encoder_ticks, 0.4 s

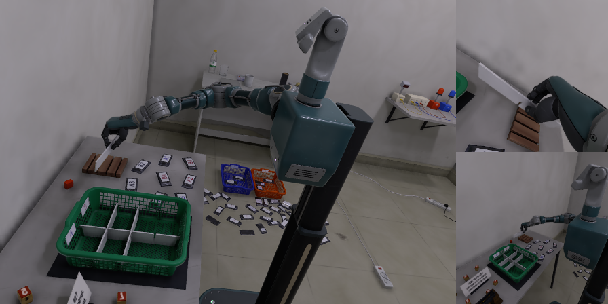R joints 60 51 -70 104 28 -59 62, 634 -176 165, 24 1 -97, 97 -1 24, 0, tips 15 38 124, 24 54 125, 6 52 125, -10 42 56, -22 42 51. Torso joints 765. Base. Camera 371 823 784, -13 -86 -49, -98 4 21
2728,2632,1249,3229,2367,1372,2753,0,15,38,124,24,54,125,6,52,125,-10,42,56,-22,42,51,765,0,0,2048

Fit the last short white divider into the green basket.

2700,2568,1243,3370,2305,1199,2850,0,16,50,120,23,50,123,6,46,122,-10,42,57,-22,42,51,765,0,0,2048
